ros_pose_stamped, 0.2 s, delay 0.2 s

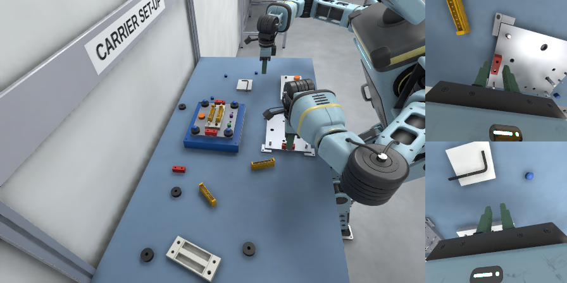R 497 -214 76, 1 0 -100, 0 -100 0, 20. L 396 229 47, -1 0 -100, -3 -100 0, 30. Base. Camera 503 846 670, 19 -68 -71, -98 -18 -9
right_pose: {position: {x: 0.4971, y: -0.2136, z: 0.0760}, orientation: {x: 1.000, y: 0.000, z: 0.004, w: 0.002}}
right_gripper: {position: 0.0195}
left_pose: {position: {x: 0.3955, y: 0.2294, z: 0.0466}, orientation: {x: 1.000, y: -0.013, z: -0.003, w: 0.001}}
left_gripper: {position: 0.0298}
base: {forward: 0.0000, left: 0.0000, turn_left: 0.000}

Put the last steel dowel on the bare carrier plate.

right_pose: {position: {x: 0.4972, y: -0.2137, z: 0.0763}, orientation: {x: 1.000, y: 0.000, z: 0.004, w: 0.002}}
left_pose: {position: {x: 0.3953, y: 0.2294, z: 0.0552}, orientation: {x: 1.000, y: -0.013, z: -0.003, w: 0.001}}
